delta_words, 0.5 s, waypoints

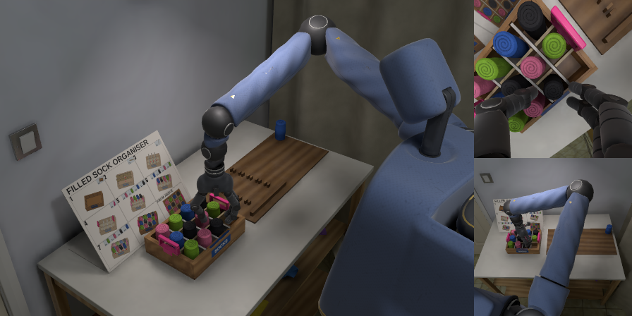R -67 1059 1231, 0 100 1, 99 0 11, 55, tips 0 -39 177, 15 38 178, -15 37 178. Base. Camera 1960, 0 56 83, 100 0 0

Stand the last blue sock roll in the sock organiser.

R right 57 up 23 away 146 cw 1 close 1t500500500i500500500m500500500 B500500500
